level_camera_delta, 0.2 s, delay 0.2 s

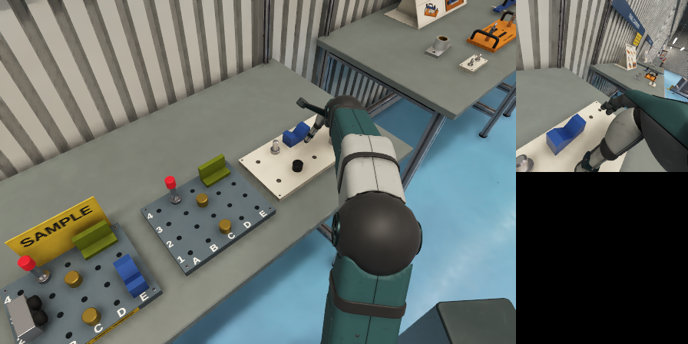R 170 626 699, -30 91 27, 54 -6 84, 96, tips 15 -11 123, 24 104 125, 6 105 125. Base. Camera 733, 0 76 65, 100 -1 0

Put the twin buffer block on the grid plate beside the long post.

R566511523506527517500t500500500i500500500m500500500 B500500500
